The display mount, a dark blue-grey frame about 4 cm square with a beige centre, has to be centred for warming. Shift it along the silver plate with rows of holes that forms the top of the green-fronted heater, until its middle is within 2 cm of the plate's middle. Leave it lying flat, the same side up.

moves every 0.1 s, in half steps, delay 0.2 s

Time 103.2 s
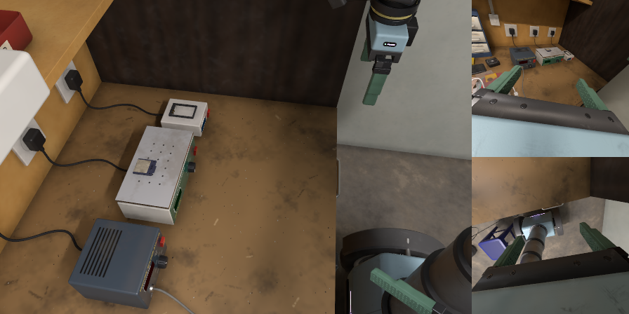C553 R557614382500600500517500599110e594578444 L530615282433525570573500569110e636603217

hold
R497508497498500501500
R493520492494500505495e507490508
R486542481489500509500e512498508 L500500503
R475564466483502514497 L501500504
R465578451480502517500 L501500507
R457582445480504517496 L502500509
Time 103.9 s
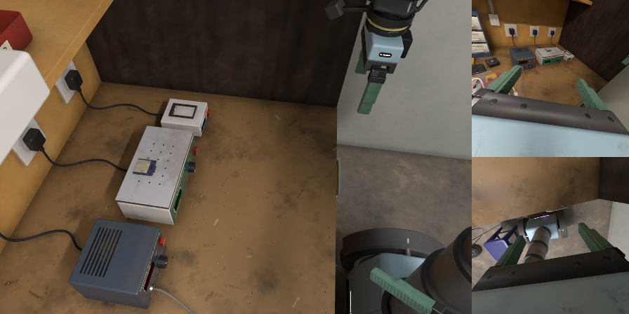C553 R555621379495600495517506598102e596577445 L530615282433525570573500569110e636604217

R452580439483506517500 L502500511
R448576434486506517496 L502500511
R445570431489506515500 L502500511
R441566429491508514497 L501500510
R435560429493508514500 L501500510
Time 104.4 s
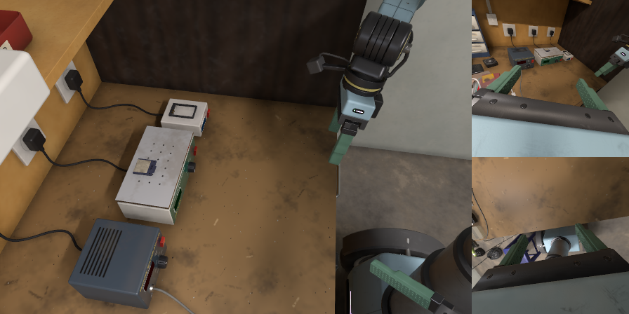C553 R543643363480596481519523595094e596590437 L530615285433525570573500569110e636605219

R430554429498510513496 L502500511
R419542435502510511500 L503500513
R409528441506512513496 L502500511
R402508458509512513500 L502500511
R397484479513508512497 L502500511
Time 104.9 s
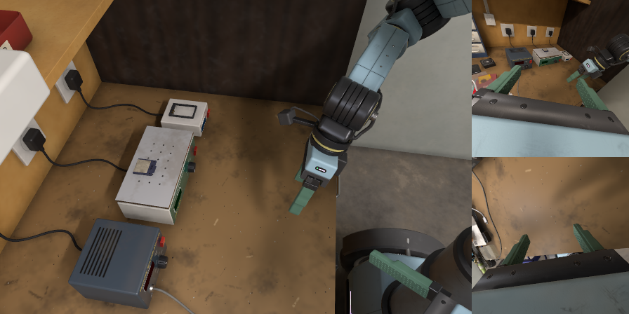C553 R523657345468593481524528593083e587601418 L531615288433525570573501569110e636607222

R396464503518506511500e441474448 L502500511
R401450520518504511496e447466464 L502500511
R407442531516500510500e450458480 L502500511
R411438538515496508496e454454487 L502500511
R415436540514496507500 L502500511
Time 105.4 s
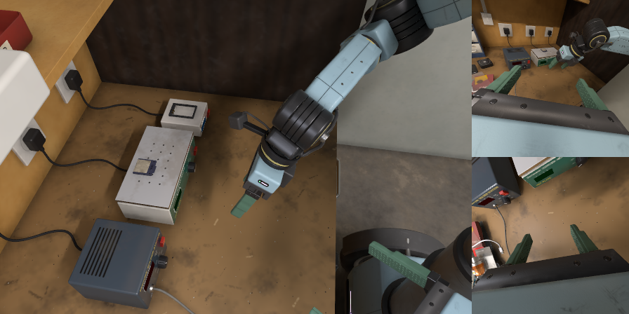C553 R497650344458590496527517595076e572597402 L531615291433525570573500569110e636608225

R416436541512496508496 L502500511
R415436542512494508500 L502500511
R415438540511492506497 L502500511
R415438540511492506500 L504500510
R417440538509492508500 L504500510
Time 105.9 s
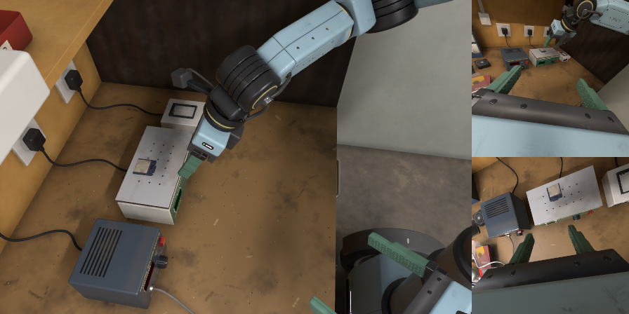C553 R473633354452588504522507597065e560584398 L532615294433525570572500569110e637610228

R425448533508492506500 L502500509
R437458526507492505497 L501500507
R454470517505494506500 L501500504
R471480509
R487490506501498502500
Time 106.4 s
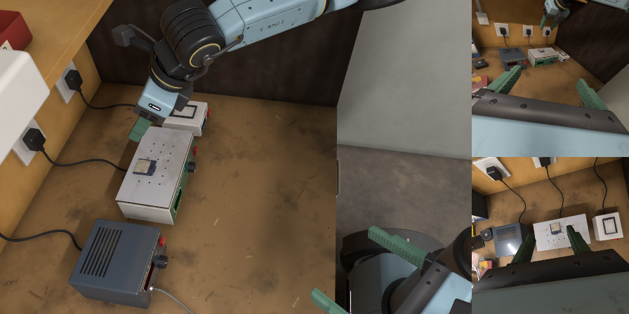C553 R453619363447585507514501599062e551569390 L532615296433525570573500569110e637611231

R496496501 L498500501
hold
L500500500
hold
R501504502e502512499 L500504500
R500514500e500520497 L500514500e499514498
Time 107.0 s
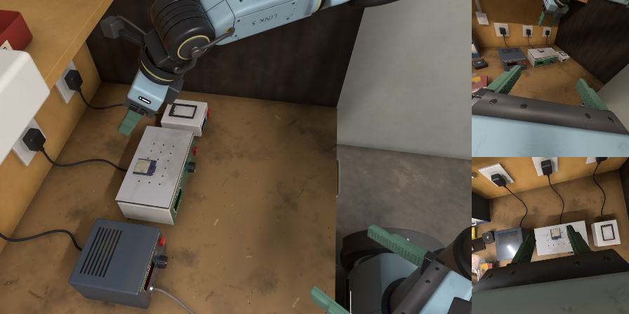C553 R451617364446584507513500599062e550566387 L532615297433525570573500569110e637611231

R500530500e500528497 L500526500e499528498
R500540500e500538500 L500538500e499538498
R500550500e500544497 L500548500e500542497
R500552500e500546497 L500552500e500542497
R500548500e500544497 L500550500e500542500
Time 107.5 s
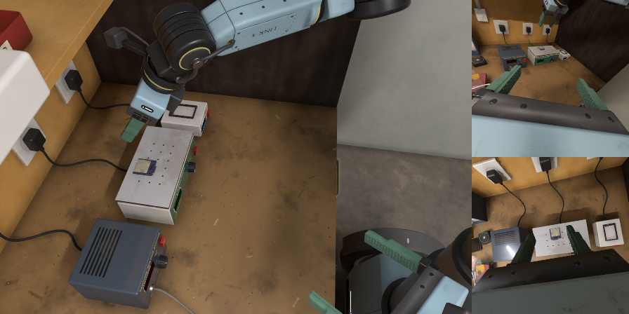C553 R451624364446584507513500599062e550575386 L532622297433525570573500569110e637618231

R500542500e500542500 L500544500e500542500
R500540500e500542500 L500540500e500542500
R500540500e500540500 L500540500e500542500
R500540500e500540500 L500540500e501542502
R500540500e500540500 L500540500e500542500
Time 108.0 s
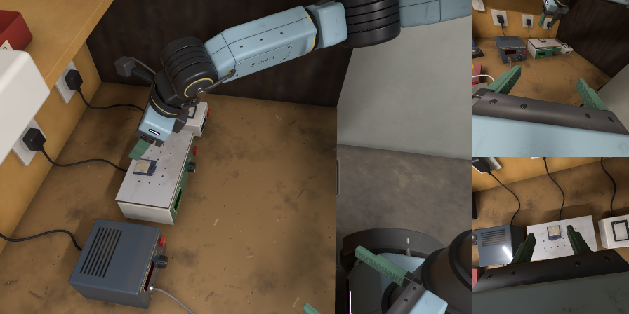C553 R451635364446584507513500599062e550584386 L532633296433525570573500569110e637628230

R500540500e500542500 L500540500e500542500
R500540500e500542500 L500542500e500542500
R500540500e500542500 L500542500e500542500
R500536500e498540501 L500536500e501542502
R500526500e500532503 L500524500e500538503
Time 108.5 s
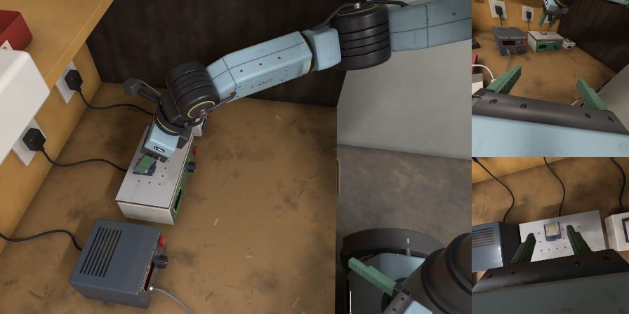C553 R451647364446584507513500599062e550596386 L532644296433525570573500569110e637639230

Re500516503 L500510500e500522503
hold
hold
hold
hold
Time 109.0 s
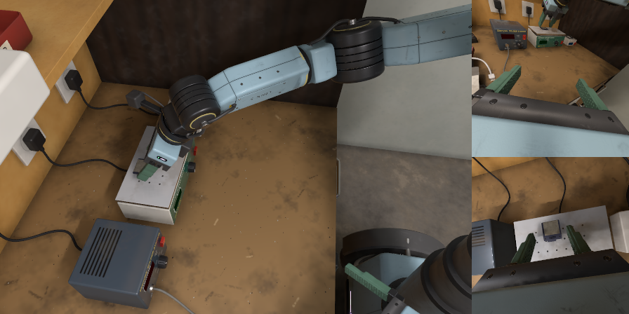C553 R450652364446584507513500599062e550602387 L532650296433525570573500569110e637646231

R497504500
R494506502500500500494
R491510502
R493512501
R496510501
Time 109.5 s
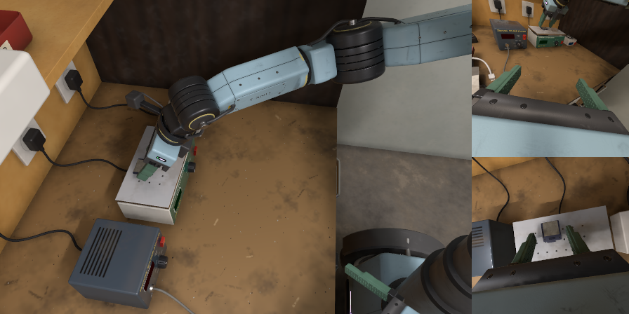C553 R450653364446584507513500599056e550602386 L532650296433525570573500569110e637646231

R496506501
hold
R500502500
hold
R501502502500500500480
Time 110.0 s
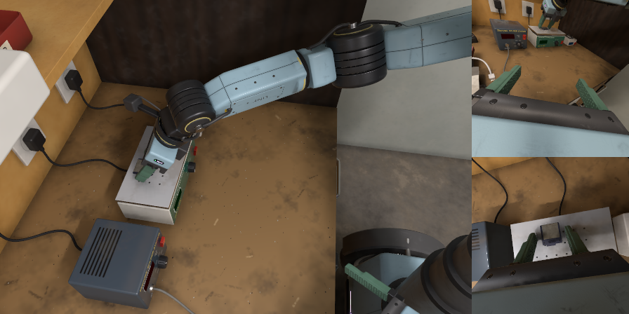C553 R449655364446584507513500599056e549601382 L532650296433525570573500569110e637646231

hold
R500500497
R500500497500500500496
hold
hold
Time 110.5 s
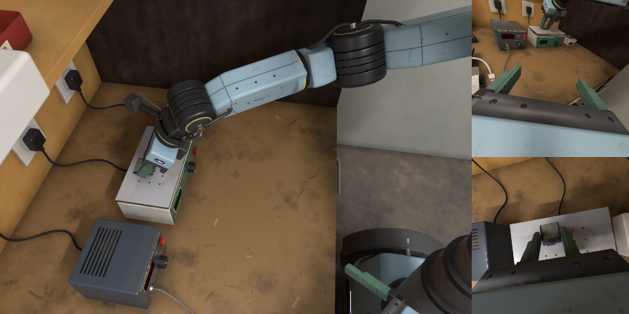C553 R449655364446584507513500599038e550601383 L532650296433525570573500569110e637646231

hold
hold
R505500503
R514500507
R520502511
R525502513
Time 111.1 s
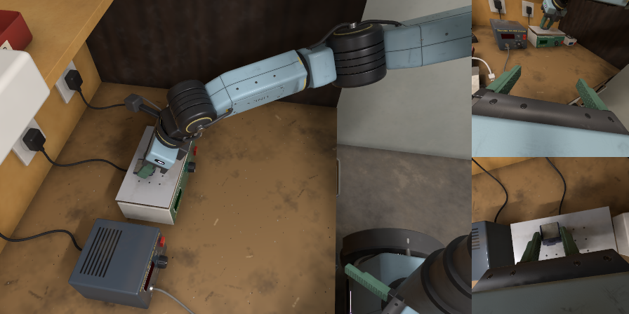C553 R449655365446584507513500599038e550602384 L532650296433525570573500569110e637646231

R522502510
R515502505
hold
R501502502
hold
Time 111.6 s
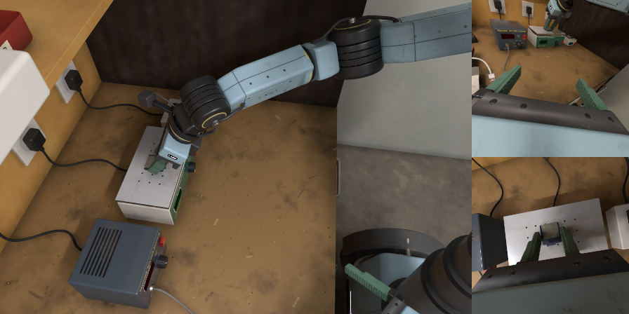C553 R454655367446584507513500599038e552606394 L532650296433525570573500569110e637646231

hold
R501502502500500500514
hold
hold
hold
R500494503500502500510
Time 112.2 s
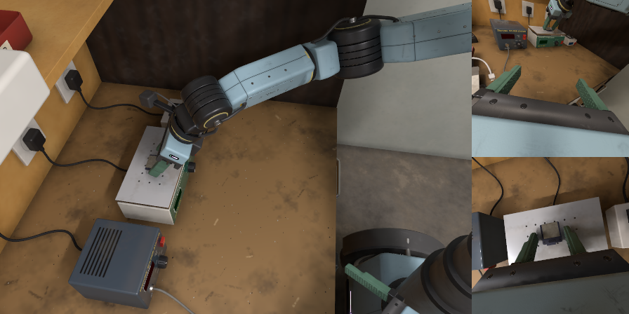C553 R455655367446584507513500599052e553606394 L532650296433525570573500569110e637646231

R501482502
R507460499500500500500
R516438497
R523428496
R526430496
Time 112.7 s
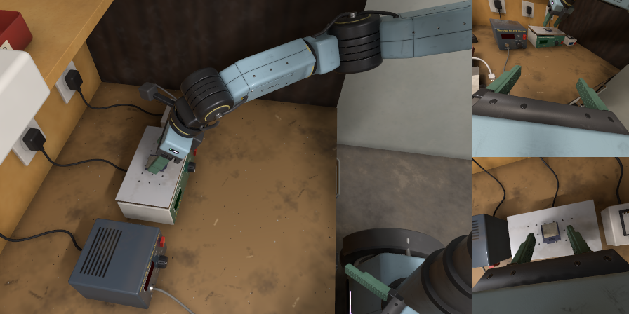C553 R457647367446584507513500599062e553604398 L532650296433525570573500569110e637646231

R523444496
R517464496e502494511
R509480498e501500504
R504494499
hold
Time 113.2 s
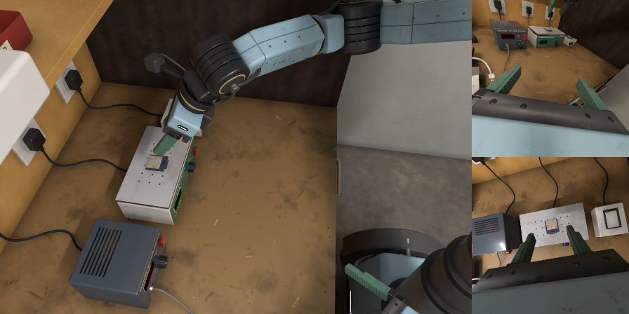C553 R462634366446584507513500599062e553600403 L532650296433525570573500569110e637646231

R500500500
hold
hold
hold
hold
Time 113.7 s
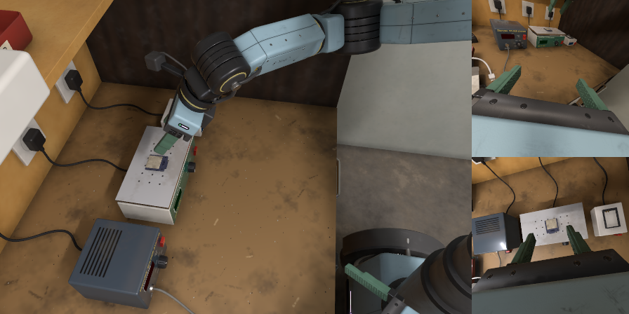C553 R462634366446584507513500599062e553600404 L532650296433525570573500569110e637646231

hold
hold
hold
hold
hold
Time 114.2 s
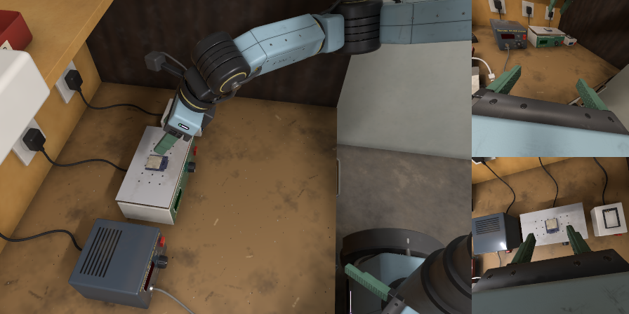C553 R462634366446584507513500599062e553600403 L532650296433525570573500569110e637646231

done
